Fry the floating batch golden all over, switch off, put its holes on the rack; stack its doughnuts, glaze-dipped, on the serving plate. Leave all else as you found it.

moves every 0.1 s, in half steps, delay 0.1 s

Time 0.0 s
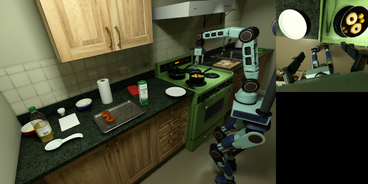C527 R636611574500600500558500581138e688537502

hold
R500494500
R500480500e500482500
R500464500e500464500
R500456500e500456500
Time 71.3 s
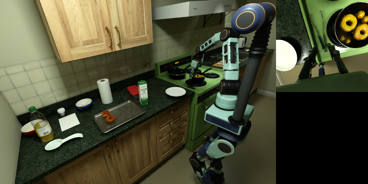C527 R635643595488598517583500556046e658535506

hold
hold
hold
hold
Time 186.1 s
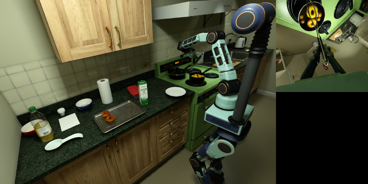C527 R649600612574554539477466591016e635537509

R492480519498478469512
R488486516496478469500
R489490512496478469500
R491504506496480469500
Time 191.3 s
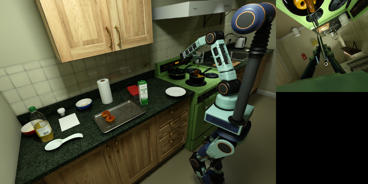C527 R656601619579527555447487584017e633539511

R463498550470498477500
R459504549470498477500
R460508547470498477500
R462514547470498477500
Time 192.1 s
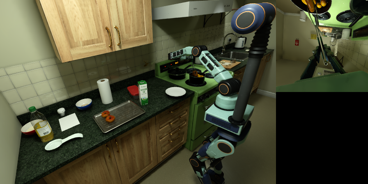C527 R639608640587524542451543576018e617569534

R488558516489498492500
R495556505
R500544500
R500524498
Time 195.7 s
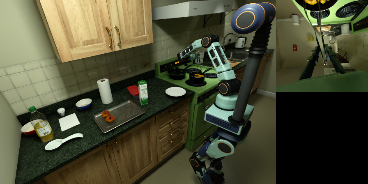C527 R656604626580526554441518579026e631544517

R508502520
R514508540498500498500e508524530
R519520547
R518528541500500498500
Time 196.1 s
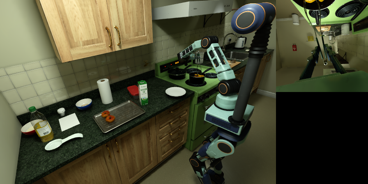C527 R658606633581526553442520579026e632548522

R514536521500500498500
R505544505498500498500
R492536509491498492500
R481528523482498486500
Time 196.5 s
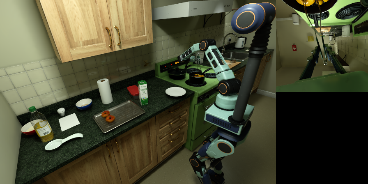C527 R660614636581524553442524578026e630554528

R475524532479500483500
R473524533477500483500
R473526533477500481500
R477528530477498481500
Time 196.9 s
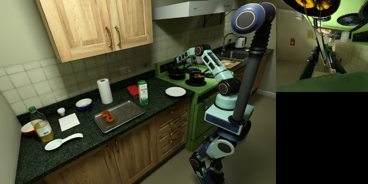C527 R654620643585522548447544573026e625567536

R481526525481498486500
R486516518488500489500
R494508509495500495500
R498504502498498498500
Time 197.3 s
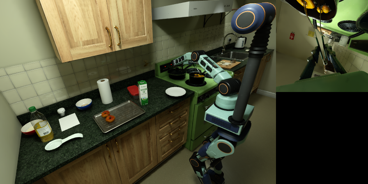C527 R651624647587520546451556567026e622577540

hold
hold
hold
R500500502500500500490
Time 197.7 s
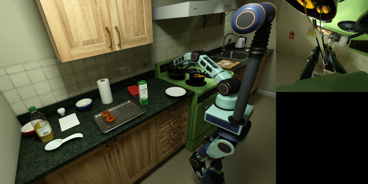C527 R651624647586520547451556567026e622576539

hold
R500500500
hold
hold
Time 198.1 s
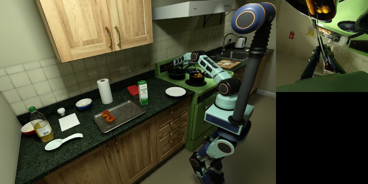C527 R651624647586520547451556567018e622576539

hold
R500496500
R500476500
R500454500
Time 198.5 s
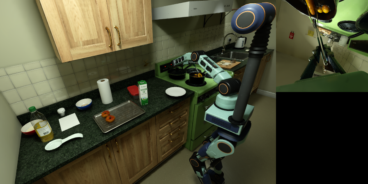C527 R651622647586520547451556567018e622575539

R500436498
R503432496504500503500e513468486
R510440482515504507500e517458479
R521454466527506510500e516446473
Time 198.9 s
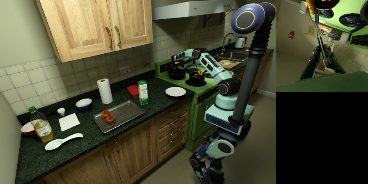C527 R652609645586520547450551570018e624568535

R525468456530506512500
R528476453532508513500
R529480451534508513500
R524486452534508515500
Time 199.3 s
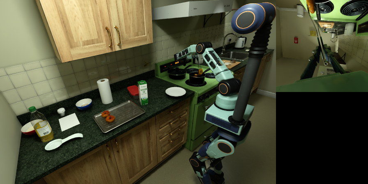C527 R658603635587517547450527582018e627555528

R525490450532508515500
R525494448532510515500
R525500448534510515500
R523504450534508515500
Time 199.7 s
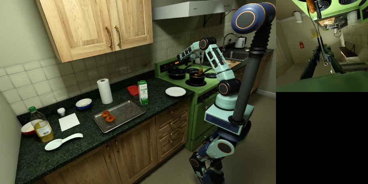C527 R663601624587515546453500588018e630547520

R521510449532508515500
R521514449532508515500e512482482
R521520449532510513500e511486486
R520524451532510513500e507490487
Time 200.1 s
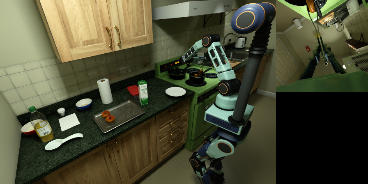C527 R668605613588513546459473587018e632542516

R518528451534508515500
R518534455532508515500
R512546470521506508500
R505560485509504504500
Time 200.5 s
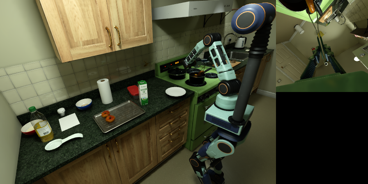C527 R672613604589512544467451581018e632542515

R501556496504502503500
R500546498
R498524500
R498508500500500500510
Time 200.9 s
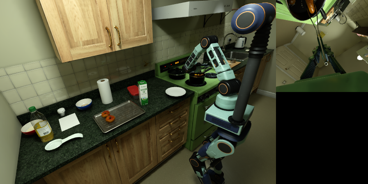C527 R672622603589512544468450580018e630547520

hold
hold
hold
hold
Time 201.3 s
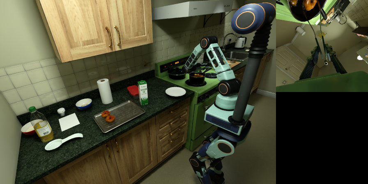C527 R672622603589512544468449580029e630547520

hold
hold
R502482488
R504462478
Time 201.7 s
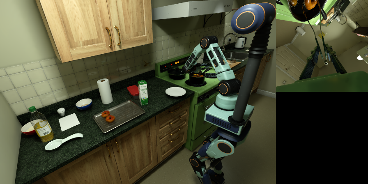C527 R672621603589512544468450580029e630545519

R502452480496494497500
R498454491493488492500
R494464509490480488500
R491474525487474485500
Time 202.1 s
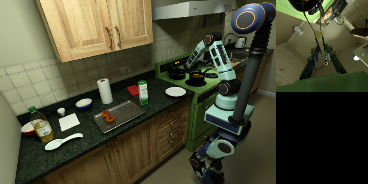C527 R671611601585510551458455579029e632539510

R487482532485472483500
R485482534485472483500
R483484533485472483500
R483484531485472483500
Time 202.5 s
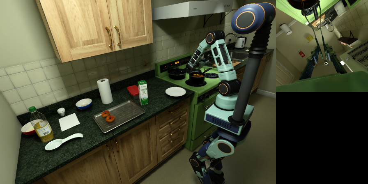C527 R668608608573506568437471572029e634536507

R481486531487472485500
R479486532487472485500
R477490532485470485500
R477494532485470483500e521490486
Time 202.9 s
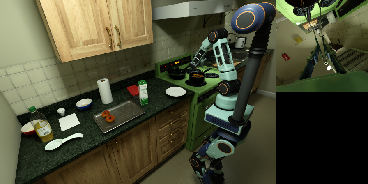C527 R664605615558506581420487558029e637533503

R475496530485472483500
R475500530485472485500
R471500531485470485500
R472500529487472485500
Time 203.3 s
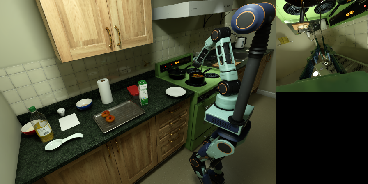C527 R658604622540510591408504540029e640532500

R472500527487472485500
R472502525487472485500
R477502520488478487500
R483502513492484490500
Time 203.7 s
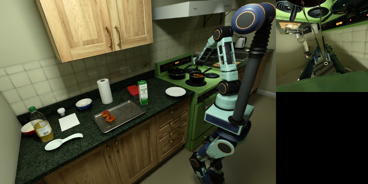C527 R652605627523515596404517521029e642531499

R491500506
hold
hold
R498500500
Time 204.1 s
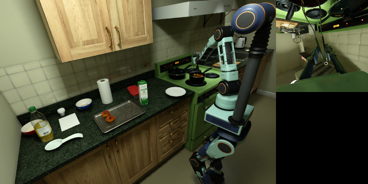C527 R651605628520517597403519517029e643531499

hold
R498500500
R498500500
hold
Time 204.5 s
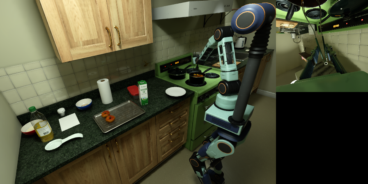C527 R651605628520517597403519517029e643531499

hold
hold
hold
hold
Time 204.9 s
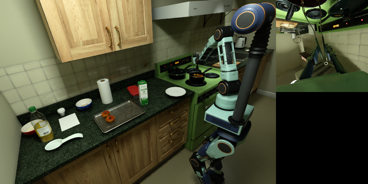C527 R651605628520517597403519517029e643531499

hold
hold
R503504525500496502500
R507510546
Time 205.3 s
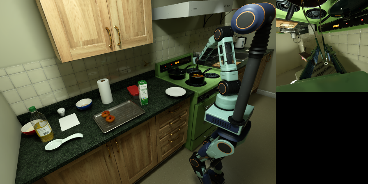C527 R650605630519517597403519516029e643532500

R512532541500498502500
R509548524500498500500
R500548510499498494500
R491540506499500487500
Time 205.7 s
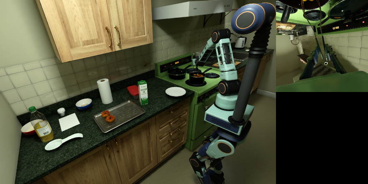C527 R652614637518517597403520514029e643537509

R474530505499500477500
R462526506496500471500
R460526506495500466500
R462526506495500466500
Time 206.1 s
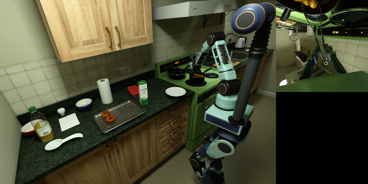C527 R645620638521515597409540514029e637541515

R468524506496500473500
R477520503498500479500
R488510500498500489500
R496502499
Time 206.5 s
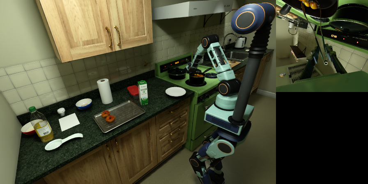C527 R640625639524514596417554512029e631545518

R502498500500500500500
hold
R500500500500500500490
R500498500500500500490
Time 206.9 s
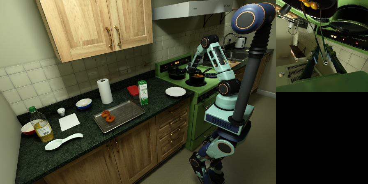C527 R640625639524514596417554512028e631545518

R500498500500500500490
R500500500500500500493
hold
hold
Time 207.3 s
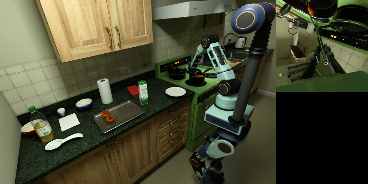C527 R640625639524514596417554512017e631545518

hold
hold
R502486500503500505496
R506464499504504511508
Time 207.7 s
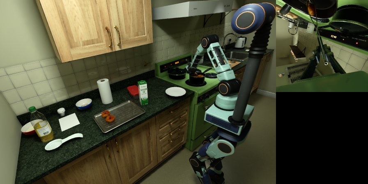C527 R640624639523514596416553513017e631544518

R513444497506508520500
R516434493507508526500
R524444491508510528500
R531464486510512533500
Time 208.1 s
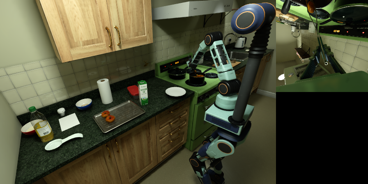C527 R644611637527514595409536521017e635538510

R538480485511512533500
R543488482510512533500
R541492480510512533500
R539494478509512535500
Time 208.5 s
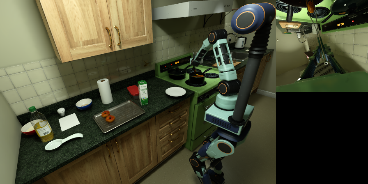C527 R653608634532515594405510531017e639535506

R541498478509512535500
R542502476509512535500
R540506476510512533500
R540508474510514533500
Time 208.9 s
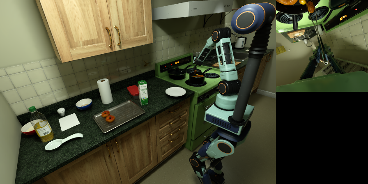C527 R662608628536517592409483539017e643533503

R538514473510512533500
R536520473509512535500
R529536479508512530500
R519558488507510524500
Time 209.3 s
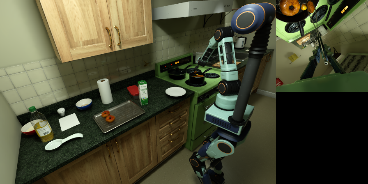C527 R669613623539521590421458545017e645533502

R511568494505506517500
R507562497503504513500
R504540499502504509500
R502518500501502504500
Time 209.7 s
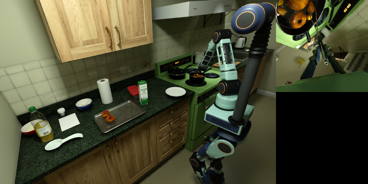C527 R671626622541522589427449546017e646537511

R500504500500500502511
hold
hold
hold
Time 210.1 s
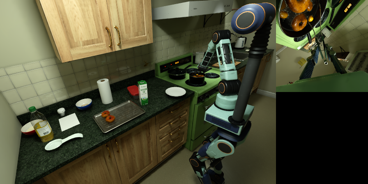C527 R671626622541523589428448546029e646538511

hold
hold
hold
hold
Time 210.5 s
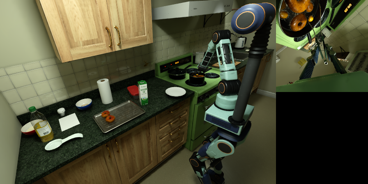C527 R671626622541523589428448546029e646538511

R509480494
R519462488
R526450483
R524450485498498498500
